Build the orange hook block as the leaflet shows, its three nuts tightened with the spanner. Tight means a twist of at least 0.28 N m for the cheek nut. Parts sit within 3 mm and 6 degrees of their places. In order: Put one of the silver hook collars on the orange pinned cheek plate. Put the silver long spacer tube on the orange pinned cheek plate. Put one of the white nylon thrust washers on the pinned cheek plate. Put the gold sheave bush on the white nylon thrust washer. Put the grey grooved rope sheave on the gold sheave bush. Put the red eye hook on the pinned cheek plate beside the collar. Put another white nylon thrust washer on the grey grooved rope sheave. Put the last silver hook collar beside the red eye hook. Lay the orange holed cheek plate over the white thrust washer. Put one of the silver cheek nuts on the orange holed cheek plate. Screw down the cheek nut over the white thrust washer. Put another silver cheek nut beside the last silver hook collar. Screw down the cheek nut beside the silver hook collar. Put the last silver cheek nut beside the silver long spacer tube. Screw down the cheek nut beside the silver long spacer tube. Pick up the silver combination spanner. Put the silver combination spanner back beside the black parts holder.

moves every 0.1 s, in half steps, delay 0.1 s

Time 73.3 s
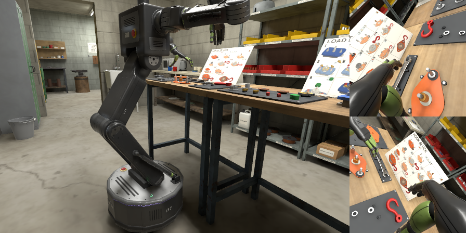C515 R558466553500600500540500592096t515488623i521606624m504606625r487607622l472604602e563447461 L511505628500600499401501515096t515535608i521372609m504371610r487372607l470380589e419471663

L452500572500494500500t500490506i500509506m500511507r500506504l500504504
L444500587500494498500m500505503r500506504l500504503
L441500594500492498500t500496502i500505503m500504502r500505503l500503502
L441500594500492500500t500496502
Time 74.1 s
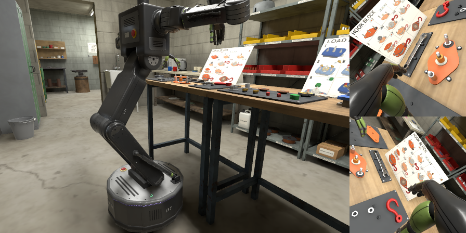C515 R558466553500600500540500592096t515488623i521606624m504606625r487607622l472604602e563447461 L490506663502600499400502504096t515519620i521390622m504389622r487388619l473394601e390458658

L441500592500490500500m500499500
L443498591500490500500
L443498591502490500500
L443502591502490500500l499497498
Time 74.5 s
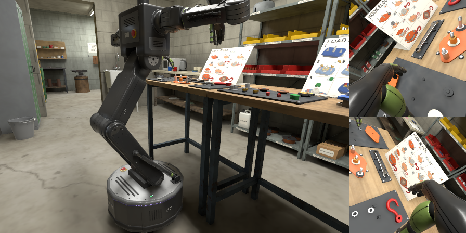C515 R558466553500600500540500592096t515488623i521606624m504606625r487607622l472604602e563447461 L477506683503600499400503497096t515518620i521389622m504389623r487388619l473396602e383454655

L443506591500492500500
L449518582500494500500
L462540560500494500500
L477556536502496500500
